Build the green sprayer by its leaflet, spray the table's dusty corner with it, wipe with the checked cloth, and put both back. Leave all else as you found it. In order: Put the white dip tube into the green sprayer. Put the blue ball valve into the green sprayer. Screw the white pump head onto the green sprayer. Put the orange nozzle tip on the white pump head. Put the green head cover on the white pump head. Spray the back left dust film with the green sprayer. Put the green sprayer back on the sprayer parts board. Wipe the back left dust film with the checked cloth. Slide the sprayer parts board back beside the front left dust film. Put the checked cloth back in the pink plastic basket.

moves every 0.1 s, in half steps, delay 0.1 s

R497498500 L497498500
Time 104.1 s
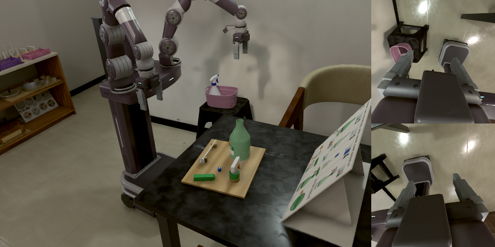C530 R452640542500600500440500420094e421534583 L567635664500600500440500420094e507543668

R499496501 L499494501
R499486501e500488500 L499486501e500488500
R499474501e501474499 L499472501e500474500
R497462500e501462499 L497460500e500462500
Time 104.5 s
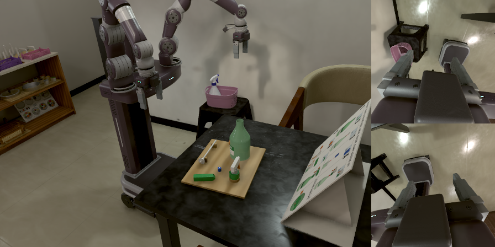C530 R452638542500600500440500420094e421533583 L567633664500600500440500420094e507543668

R497452500e497456503 L497450500e497456500
R497444500e494456506 L497446500e497454500
R500448500e497456503 L499448501e497456500
R499456501e500458500 L499456501e500458500
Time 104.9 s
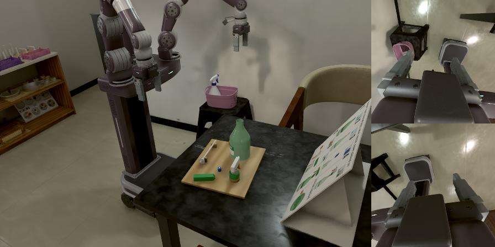C530 R452627542500600500440500420094e420524584 L567622664500600500440500420094e506534668

R497458500e500458500 L499458499e500458500
R497456500e500458500 L499456499e500458500
R497460500e501458499 L497458500e500458500
R499460501e501458499 L497458503e500458500
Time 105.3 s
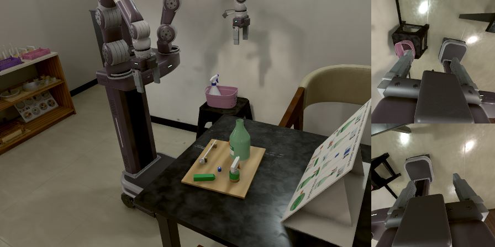C530 R452618542500600500440500420094e420515584 L567613664500600500440500420094e506525668

R500458500e501458499 L499458501e500458500
R499454501e499458501 L499454501e500458500
R497458500e500458500 L497456500e500458500
R497458500e501458499 L497458500e500458500
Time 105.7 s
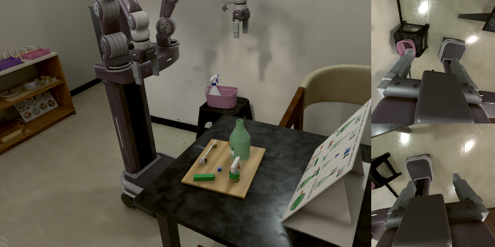C530 R452609542500600500440500420094e420507584 L567605664500600500440500420094e506516668

R497458500e500458500 L497456500e500458500
R497458500e500460500 L497458500e500458500
R499464501e503460497 L497464500e503460500
R499474501e506464491 L499474501e506466500
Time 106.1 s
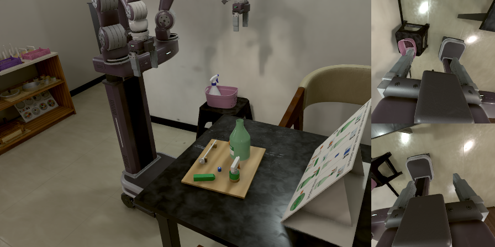C530 R452601542500600500440500420094e420498584 L567596664500600500440500420094e506507668

Re506480494 L499486501
hold
R497498500
hold
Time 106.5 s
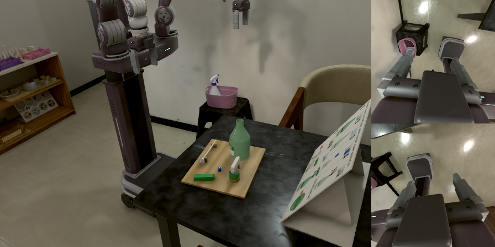C530 R452599542500600500440500420094e421493582 L567594664499600500440500420094e507503668

hold
hold
B502497500
B506490501
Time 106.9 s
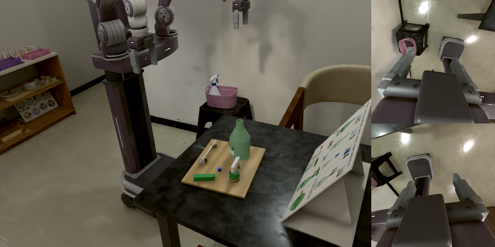C530 R452599542500600500440500420094e421493582 L567594664500600500440500420094e507503668

B512481502
B518472502
B523464503
B527458504
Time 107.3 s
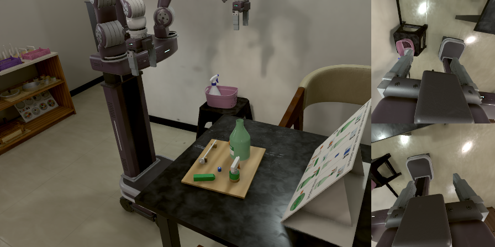C530 R451598532500600499440500420094e421493574 L566594655500600500440500420094e506503660

B531451504
B533447504
B536444505
B537442505
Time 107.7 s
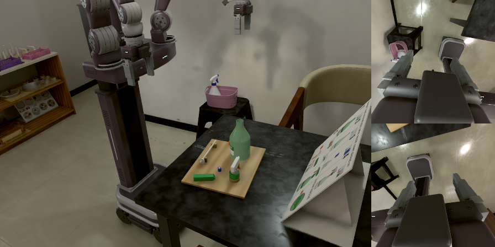C530 R451599507500600500441500419094e420493550 L564594631499600500441500419094e504503637

B538440505
B538440505
B536444504
L499498501 B534447504
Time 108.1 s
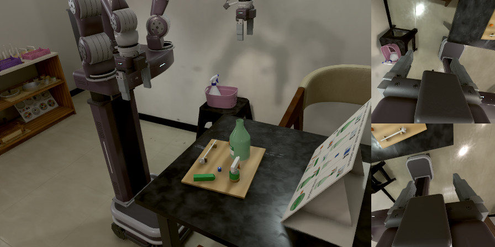C530 R451599478500600500443500418094e419493521 L563594603500600500442500418094e503503609

B531451504
B527457504
B523463503
B518472502
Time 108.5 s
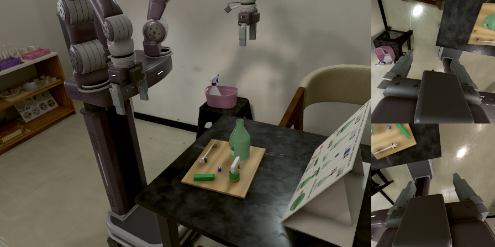C530 R451599454500600500444500417094e419493496 L561594581500600500443500418094e501503585

B512480501
B507488501
hold
hold
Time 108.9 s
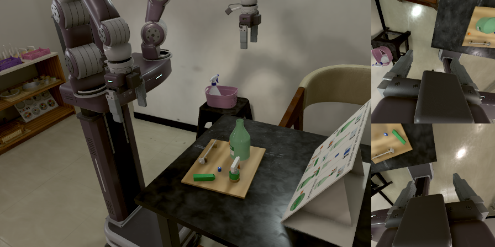C530 R451599446500600500444500417094e419493486 L561594573500600500444500417094e500503575

hold
hold
hold
hold
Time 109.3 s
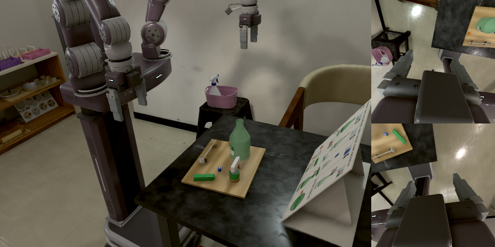C530 R451599447500600500444500417094e419493485 L561594574499600500444500417094e501503575

hold
hold
R497516452500494500478 L491544469494526500495
R495534400500488500460 L484590437492554500489
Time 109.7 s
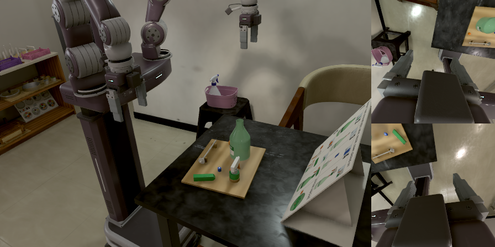C530 R451599446500600500444500417094e419493485 L561594573500600500442500418092e501503575

R496544373500484500460 L481614417489566500500
R496544370500484500467 L481612414487566499495
R495544374499484501500 L478612420487564499500
R492540386497486500500 L477610424487564496495
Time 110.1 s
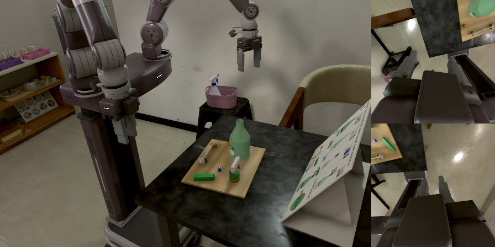C530 R451608419500600502454501411028e426500466 L558618556497600492412494454078e509510569

R494524429496490499500 L477610424486566494500
L478610422484566496494
L478610425484564496500
L479612424484564496495
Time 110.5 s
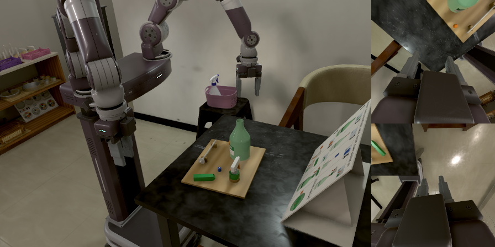C530 R450613407500600501459501409028e429508454 L554642539493599485400493500067e519524560

L479612424484564493500
R499498499 L479604427484560493500
L485566452489538494500
hold
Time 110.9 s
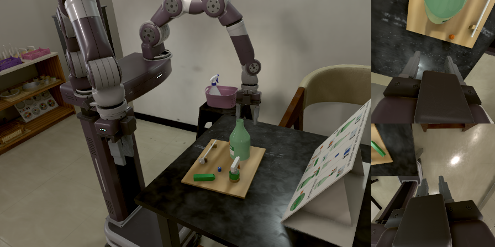C530 R450612407500600500459500409028e429508454 L550664524489597480409498542062e526545550

hold
L499496501499500499500
L499500501
hold
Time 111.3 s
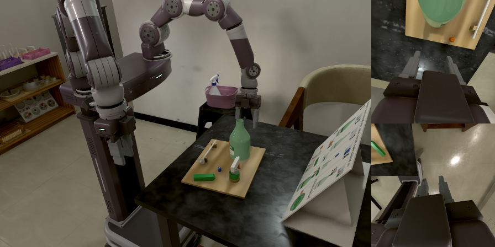C530 R450612407500600500459500409028e429508454 L550665523489597478411500545062e526548548

hold
hold
hold
hold
L497528497511502494500
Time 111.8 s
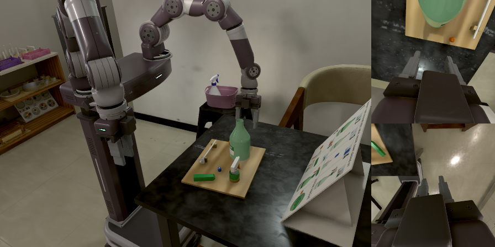C530 R450612407500600500459500409028e429508454 L550665523489597478411500545062e526548548

L493560493525502488500
R499498501 L491572489530502484500
L491568489527502484500
L490554487517500489500
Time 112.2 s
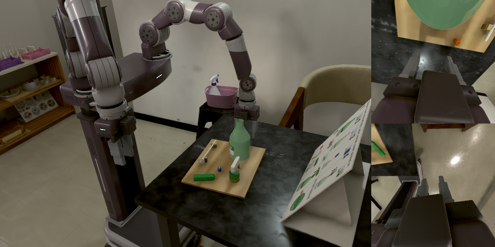C530 R450612407500600500459500409028e429508454 L549677522496600495411499546062e525555540

L490538487506500494500
L491520489
R500498503 L491506492
L491500492
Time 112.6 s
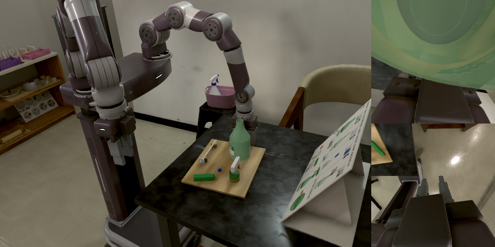C530 R450612407500600500459500409028e428507454 L547684519500600500411500546062e524562534

L490500490
L487500485
L483500480
L477500472
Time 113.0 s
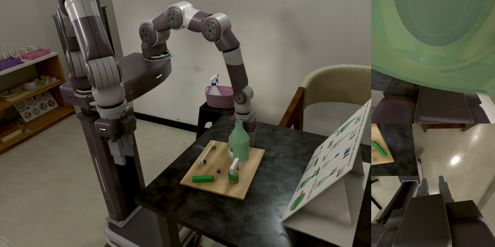C530 R450612407500600500459500409028e429508454 L545684517500600500411500546062e523562533

L471498464
L463498452
L457498444
L454498438
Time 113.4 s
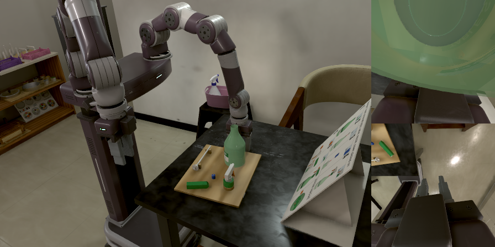C530 R450612407500600500459500409028e429508454 L539684508500600500411500546062e518563527

L453498434
L453498434
L454498438
L464496454
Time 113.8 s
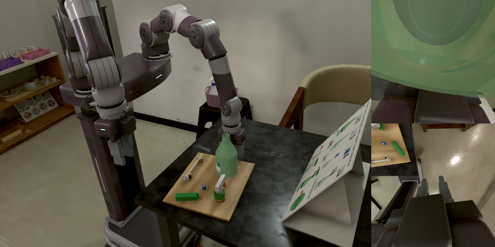C530 R450612407500600500459500409028e429508454 L530684494500600501411500546062e510564518

L477492472
L491478492
L496462507499500501477
L468452513
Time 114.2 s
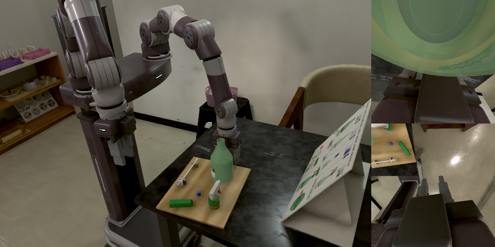C530 R450612407500600500459500409028e429508454 L526682489500600500411500546062e506563515

L431450511500500500467
L408458494
L405468474
L412480450
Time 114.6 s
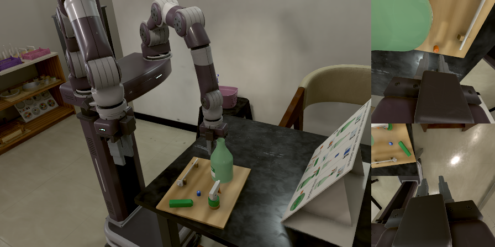C530 R450612407500600500459500409028e429508454 L511672489501600500411501546024e498552513

L419492431
L424498423
L424498420
L426498419
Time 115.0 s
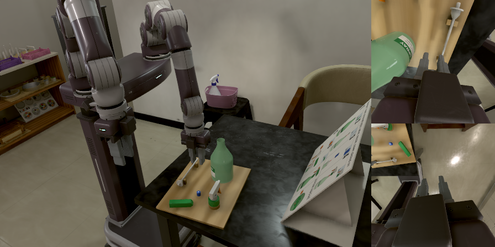C530 R450612407500600500459500409028e429508454 L495671474501600501411500546024e485551506

L427500420
L426500422
L429500424
L454500452
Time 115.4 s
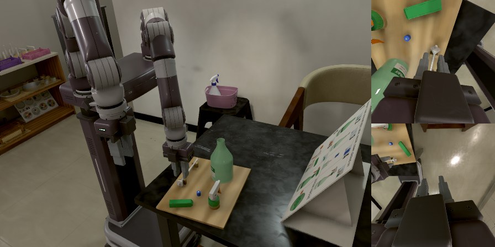C530 R450612407500600500459500409028e429507454 L479671456500600501411500546024e474558501

L483498483
hold
hold
L500500503
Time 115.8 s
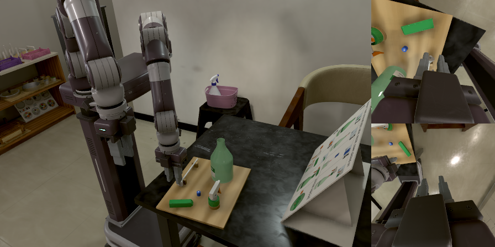C530 R450612407500600500459500409028e429507454 L476671452500600500411500546024e470562499

hold
hold
hold
hold
L504512504
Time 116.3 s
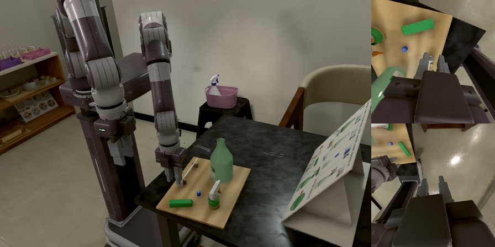C530 R450612407500600500459500409028e429507454 L476671452500600500411500546024e470562499

L507528504
L507534504
L504530501
L503528503
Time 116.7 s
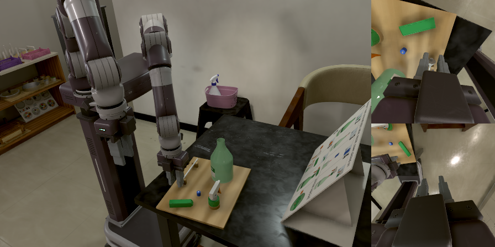C530 R450612407500600500459500409028e429507454 L477676452500600501411500546024e470566499

L500526503
L500516503
hold
hold
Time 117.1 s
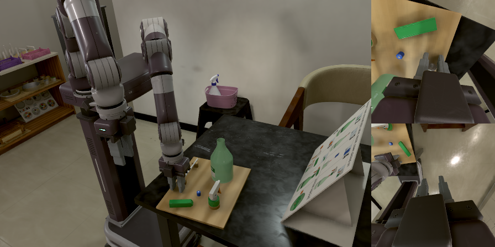C530 R450612407500600500459500409028e429507454 L477681452500600500411500546024e471572498

L499498504499500501476
hold
L500498503
hold
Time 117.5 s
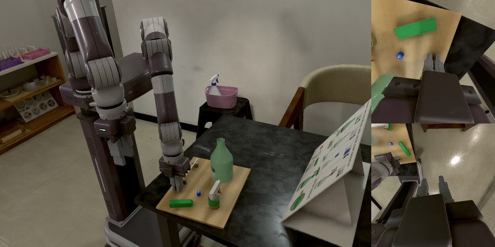C530 R450612407500600500459500409028e429507454 L477681452499600500411500546006e471571498

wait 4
L499496501
hold
hold
L500498503
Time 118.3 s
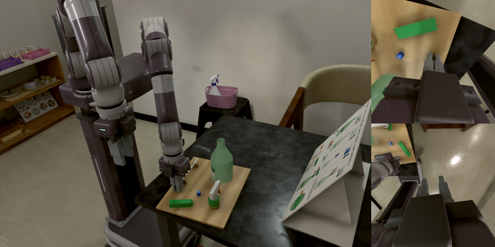C530 R450612407500600500459500409028e429507454 L477681452499600500411499546006e471571498

hold
R506498508 L500494503
R543504534500498500500 L500476503
R584510563500496500500 L503452503496498499500
R605514578500496500500 L517424503475488497500
R605514578500496500500 L531408505453476496500
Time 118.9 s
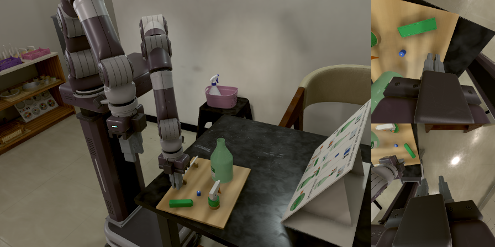C530 R459614413500600500460500408028e433508457 L477676452500600498411501546006e471566499

R584512563500496500500 L531416508453476496500
R560508548 L524436507465482496500
R546506536500498497500e516504507 L521450501470486496500e502468547
R546506534500496497500e527506510 L521452501472486497500e501484562
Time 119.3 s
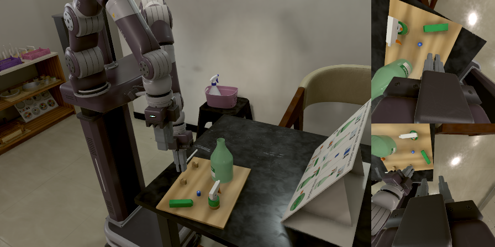C530 R477616426499600500463499407028e443509462 L483660453505595469405515529006e473545506

R558508543e536510515 L527438507463482498500e503470559
R583510561500496500500 L538414510448478499500e508452555
R581510560 L545394511435474498500e510450558
R547504535 L550384512429472498500e508460558
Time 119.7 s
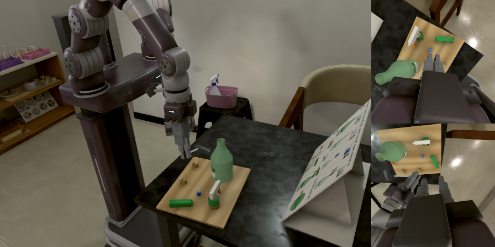C530 R490619435499600500465500406028e451512466 L489646453513582444403522511006e474538519

R511500511 L550378512428474502500e510472552
L547374512431484511500e523478551
Re499502499 L547370515434494516500e534478548
L550368518437504516500
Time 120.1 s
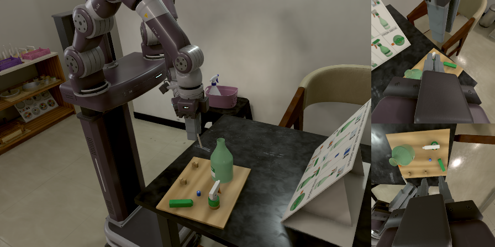C530 R496619439500600500465500406028e455513467 L500621456524546414403518483006e477530531

L561386523439508513500
L580420533445510508500
L575456535459506502500
L544482524477502500500
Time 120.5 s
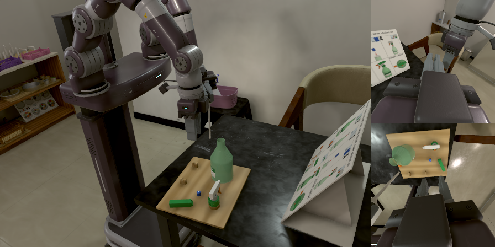C530 R496619439500600500465500406028e455513467 L513598461517509402401501483006e487529539

hold
hold
hold
hold
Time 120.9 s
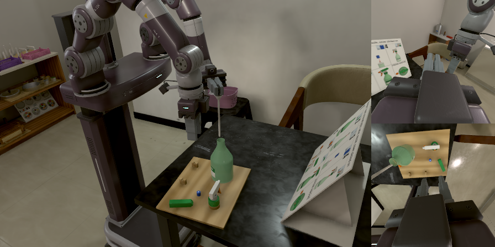C530 R496619439500600500465500406028e455513467 L518596464516499401401500484006e492533540

hold
L500500500
hold
L499498501
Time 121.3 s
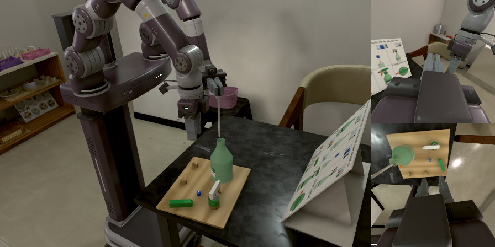C530 R496619439500600500465500406028e455513467 L519596464516499401401500484006e492533540

hold
hold
L504510501
L510524501
L507534501
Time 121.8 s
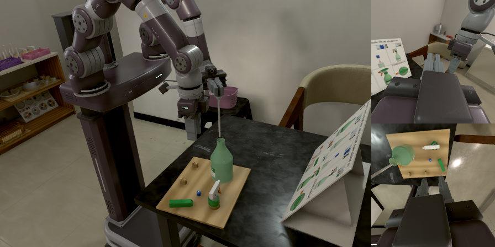C530 R496619439500600500465500406028e455513467 L519597464516499401401500484006e493533540

L501540501
L499558501
L499576501
L500586503
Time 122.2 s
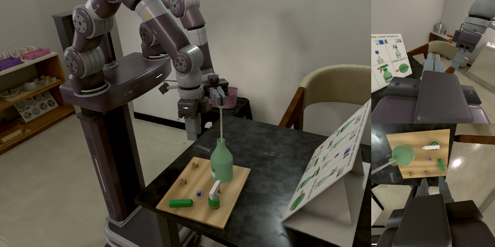C530 R496619439500600500465500406028e455513467 L520606463516499401401500484006e496542537

L500588503
L499592501
L499584501503500500500
L497554503
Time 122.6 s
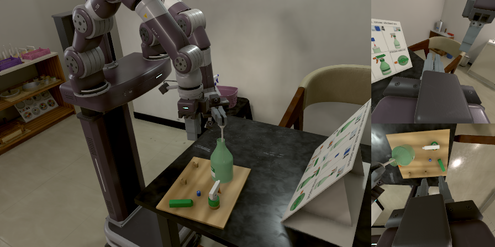C530 R496619439500600500465500406028e455513467 L520625463516498401401500484006e500559532

L499518504
hold
hold
hold
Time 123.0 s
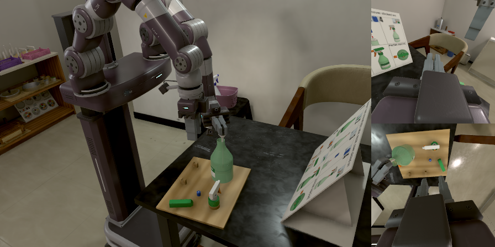C530 R496619439500600500465500406028e455513467 L520632463516500401401500484006e501565532

hold
L494508500
L492518500
L493524501
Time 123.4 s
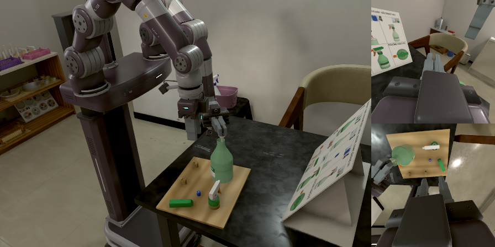C530 R496619439500600500465500406028e455513467 L520634463516500401401500484006e501566531

L496524501
L497514503
L500504503500500500518
hold
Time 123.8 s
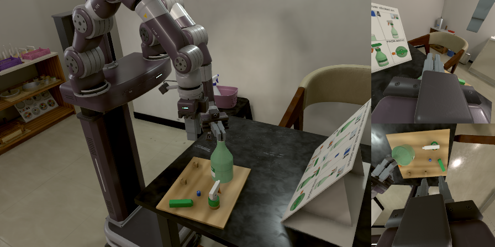C530 R496619439500600500465500406028e455513467 L519638463516500401401500484006e501570531

hold
hold
L497498506
L493498530
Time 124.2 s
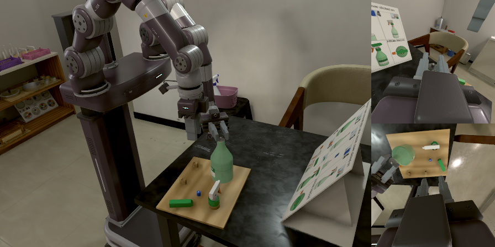C530 R496619439500600500465500406028e455513467 L519638463516500401401500484024e501570531

L489504557501500501540
L491534564514500503540
L492570557533500504540
L492602548550500507537
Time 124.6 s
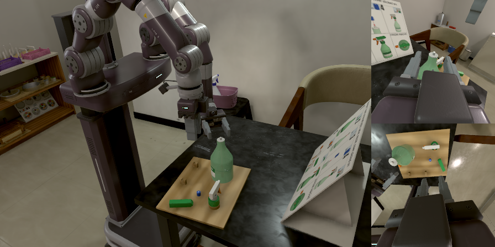C530 R496619439500600500465500406028e455513467 L518643474516507401401500484066e503570535

L492614543555500509500
L493574527538500507500
L497524511
hold
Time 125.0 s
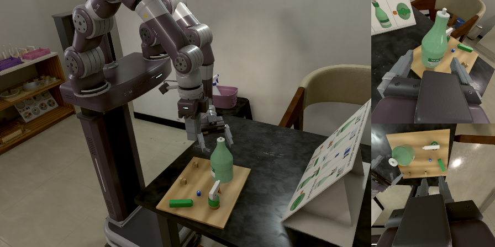C530 R496619439500600500465500406028e455513467 L516661481514537408401500484094e505571537

L499498501
L500500497
L503512475
L505522449
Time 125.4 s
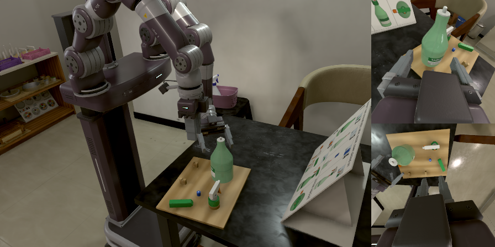C530 R496619439500600500465500406028e455513467 L517661480515537408401500484094e505571536

L506524439
L506518439
L506512439
L507510445
